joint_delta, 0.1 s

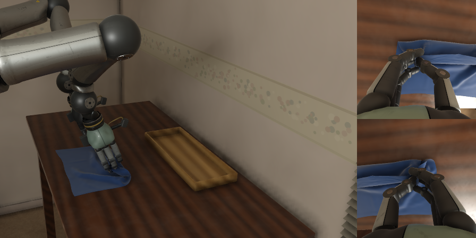R joints 106 15 -120 124 -65 -21 -73, 453 -61 58, 34 1 -94, -2 -100 -1, 0, tips 0 -7 144, 23 -6 144, 0 10 148, -23 -2 144. L joints 107 30 -125 132 -62 -26 -82, 446 143 58, 34 -1 -94, 2 -100 2, 0, tips 0 7 145, 23 6 144, 0 -9 148, -23 2 144. Torso joints 725. Base. Camera 156 -1133 649, 41 84 -37, 90 -43 4

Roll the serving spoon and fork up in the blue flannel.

R499501499500500500499500t500508496i500504501m500491496r500504501 L499500499499500500498500t500492496i500496501m500507497r500497501 B500500500
